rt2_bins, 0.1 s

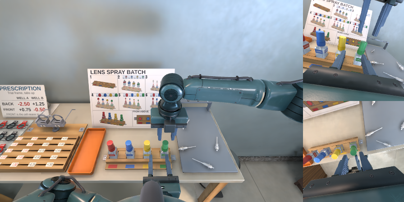R 402 -53 953, -2 0 -100, 1 -100 0, 36. L 356 -27 880, 100 2 -9, 2 -100 0, 48. Base. Head 0 40. Camera 114 0 1362, 76 0 -64, 0 -100 0

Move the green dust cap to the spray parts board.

0 128 128 128 128 128 128 172 128 123 123 128 128 128 144 128 128 128 128 128
